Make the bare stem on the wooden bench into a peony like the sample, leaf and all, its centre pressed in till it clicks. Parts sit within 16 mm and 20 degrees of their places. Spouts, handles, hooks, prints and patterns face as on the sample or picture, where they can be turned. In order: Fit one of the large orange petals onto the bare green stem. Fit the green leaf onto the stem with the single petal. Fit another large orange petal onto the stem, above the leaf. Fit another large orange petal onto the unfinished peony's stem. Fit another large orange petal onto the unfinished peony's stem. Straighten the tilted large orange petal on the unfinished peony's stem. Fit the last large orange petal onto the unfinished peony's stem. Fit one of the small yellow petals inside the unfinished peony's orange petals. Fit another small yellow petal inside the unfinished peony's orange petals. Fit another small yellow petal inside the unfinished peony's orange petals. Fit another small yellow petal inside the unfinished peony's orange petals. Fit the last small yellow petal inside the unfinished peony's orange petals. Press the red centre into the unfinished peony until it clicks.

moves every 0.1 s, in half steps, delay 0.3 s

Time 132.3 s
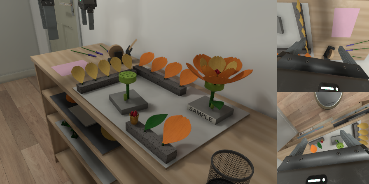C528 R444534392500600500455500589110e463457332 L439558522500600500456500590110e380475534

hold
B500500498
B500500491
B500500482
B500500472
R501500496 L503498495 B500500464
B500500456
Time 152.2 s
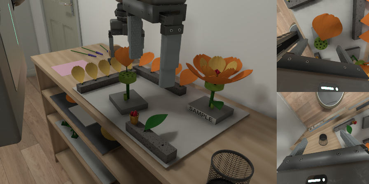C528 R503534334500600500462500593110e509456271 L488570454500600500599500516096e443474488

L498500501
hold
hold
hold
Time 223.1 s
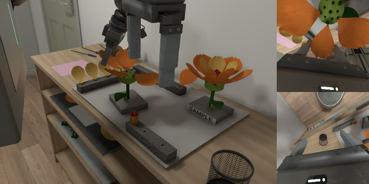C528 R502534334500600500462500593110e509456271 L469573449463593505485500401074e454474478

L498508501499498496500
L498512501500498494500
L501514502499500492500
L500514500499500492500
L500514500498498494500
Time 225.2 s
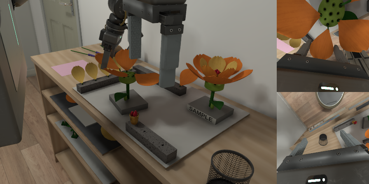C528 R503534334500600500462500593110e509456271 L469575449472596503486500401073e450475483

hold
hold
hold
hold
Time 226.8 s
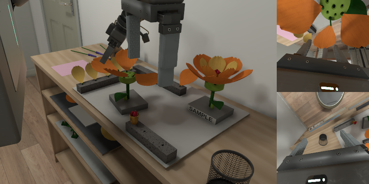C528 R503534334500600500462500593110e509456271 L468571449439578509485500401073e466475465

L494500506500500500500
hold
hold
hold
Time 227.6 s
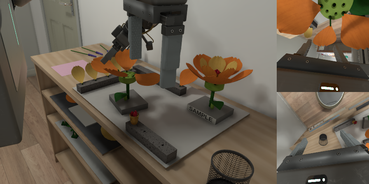C528 R503534334500600500462500593110e509456271 L468570449433573511484501401073e470476459

L533508485499506420500
L535512484499506414500e417474572
L535514486499504414500
L532516487500504424500
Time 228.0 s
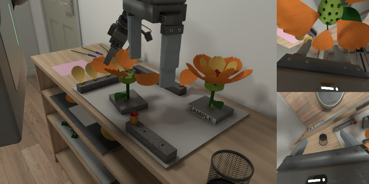C528 R503534334500600500462500593110e509456271 L473572447466593512483507402073e457471472

L530514488499504439500
L518508492499502465500
hold
L502500499501500496500
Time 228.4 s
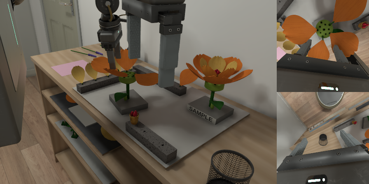C528 R502534334500600500462500593110e509456271 L479574444517598512486514402073e448470481

hold
hold
hold
L501502502500500500497
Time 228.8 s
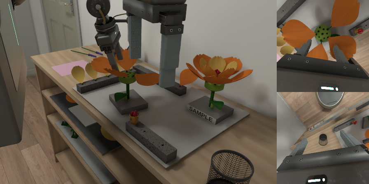C528 R503534334500600500462500593110e509456271 L480575444524596512487515402073e448471482

L499506503500500500496
L499510503
L501514502
L503514501500500500497
L503514501
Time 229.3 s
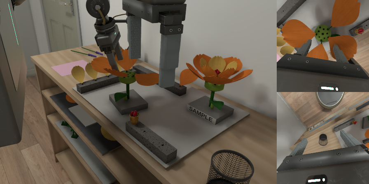C528 R503534334500600500462500593110e509456271 L480576444524596512487515402069e448472483

L503512503500500500497
L503512503
L505512503500500500497
L506514504
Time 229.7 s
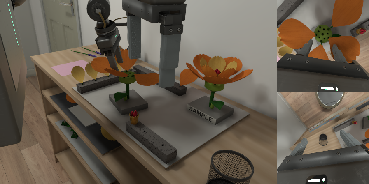C528 R502534334500600500462500593110e509456271 L480578444524596511487515402063e450475483

L506512504502500499497
hold
L504508507504498499497
hold
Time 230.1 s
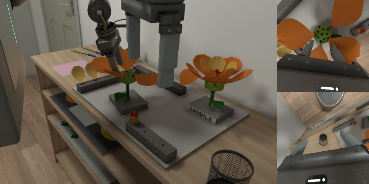C528 R502534334500600500462500593110e509456271 L481579444524597510486514402058e450476484

L504506507504498499497
hold
L504506505502500499497
L504506505501500502500
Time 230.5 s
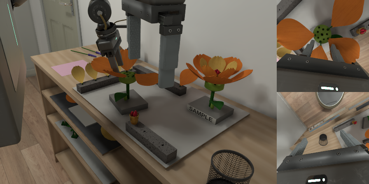C528 R502534334500600500462500593110e509456271 L481579444524597510486514402052e450476484

L504506507499500504497
L506506506499498509500
L506506506497498511497
L508506506494500515500e498500501
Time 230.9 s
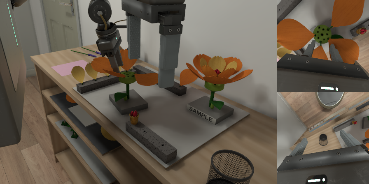C528 R502534334500600500462500593110e509456271 L481580444523597510486513402046e449476484

L508504506492500515497e497502503
L506502506493500517500
L505500503493500517497
L504500501492500515500
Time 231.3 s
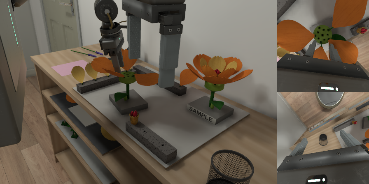C528 R502534334500600500462500593110e509456271 L482580445516598507485510402043e449477485

L504500501494500513497
L503502501495500510500
L501502502497500505497
hold
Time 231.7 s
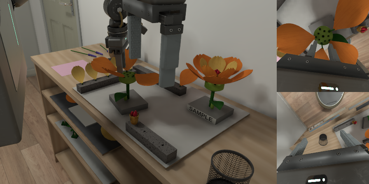C528 R503534334500600500462500593110e509456271 L483580446503600502485502401034e449478486

L498498501500500500497
hold
L500500500500500500497
hold
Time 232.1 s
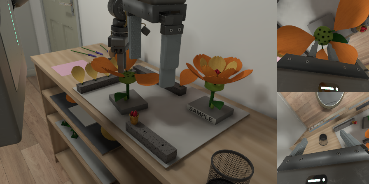C528 R503534334500600500462500593110e509456271 L483581446500600500485500401028e449478486

L500500500500500500497
hold
L499500498500500500497
hold
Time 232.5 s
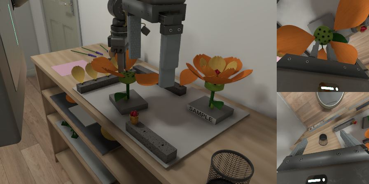C528 R502534334500600500462500593110e509456271 L483581446500600500485500401022e449478486

L500500500500500500497
hold
L500500500500500500497
L500500500
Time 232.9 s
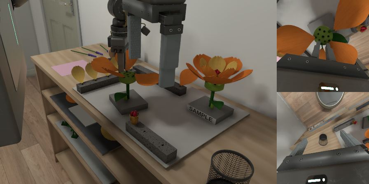C528 R502534334500600500462500593110e509456271 L483581446500600500485500401019e449478486

L500500500500500500497
hold
L500500500500500500497
hold
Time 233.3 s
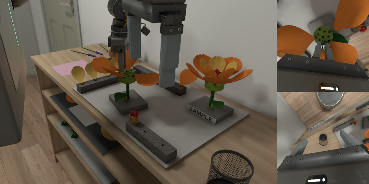C528 R502534334500600500462500593110e509456271 L483581446500600500485500401010e449478486

L500500500500500500512
L498494501
L498488501501500497500
L495486497505500490500
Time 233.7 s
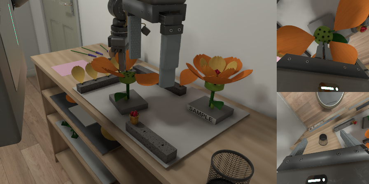C528 R503534334500600500462500593110e509456271 L484581446500600500485500401004e449478486

L492492496510500480500
L490496495514500472500
L490498495515500470500
L492498494513500475500
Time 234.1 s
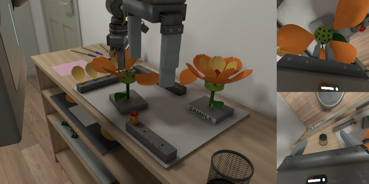C528 R503534334500600500462500593110e509456271 L483579446504600502485503401016e448477486

L492500496508500485500
L495500497504500492500
hold
hold
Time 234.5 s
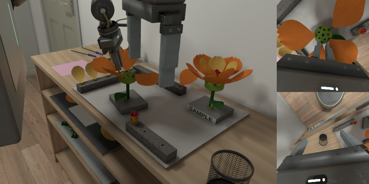C528 R502534334500600500462500593110e509456271 L481578445523597511486515402016e450475483

hold
L500500500500500500484
hold
L500502500
L500504500
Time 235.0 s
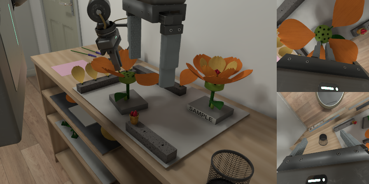C528 R502534334500600500462500593110e509456271 L481578445524596512487515402016e450475483

L500506500
L503506501
L503506501
L503506501
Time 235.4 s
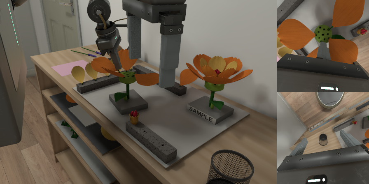C528 R503534334500600500462500593110e509456271 L481579445524596512487515402000e450475483

Le503498495
hold
hold
hold
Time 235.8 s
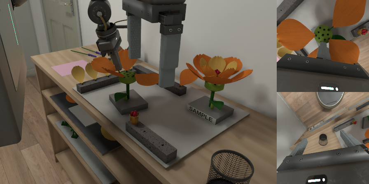C528 R502534334500600500462500593110e509456271 L481580445524596512487516402000e451476483

hold
L503502501499500503500
L504502501496500508500
L505502503493500511500
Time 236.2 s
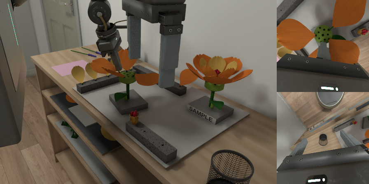C528 R502534334500600500462500593110e509456271 L481580445524596512487516402000e451475482

L506504504494500513500
L506504504492500515500
L506504504491500518500
L508504504491500518500
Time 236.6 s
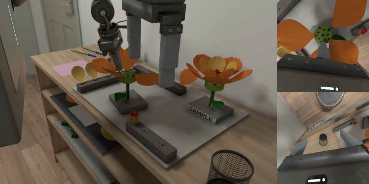C528 R502534334500600500462500593110e509456271 L481580445519598509486512402000e449476484

L508504504491500516500
L507504502492500515500
L505504503494500513500
L503504501496500508500
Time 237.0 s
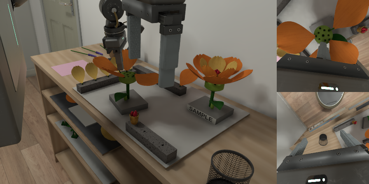C528 R502534334500600500462500593110e509456271 L482580446509599505485506401000e449477485

L500504500497500503500
hold
hold
L501508502
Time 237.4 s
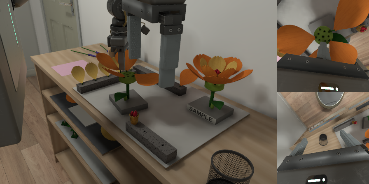C528 R502534334500600500462500593110e509456271 L483580446501600501485501401000e449478486

L501512502
L499516503501500502500
L499520503
L501520502
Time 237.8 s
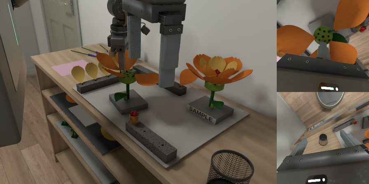C528 R502534334500600500462500593110e509456271 L483580446501600500485500401000e449478486

L501518502e504520507
L500516500e504524511
L498516501e504526511
L498514501
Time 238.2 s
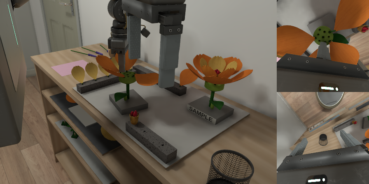C528 R502534334500600500462500593110e509456271 L483583446500600500485500401000e450481486

hold
L498492501
L498468501
L500450500
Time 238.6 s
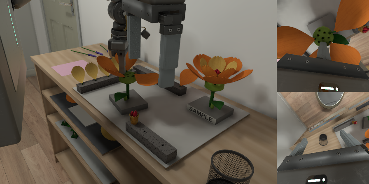C528 R502534334500600500462500593110e509456271 L484584446500600501485501401000e451483487

L500448500
L497466499
L500484500
hold
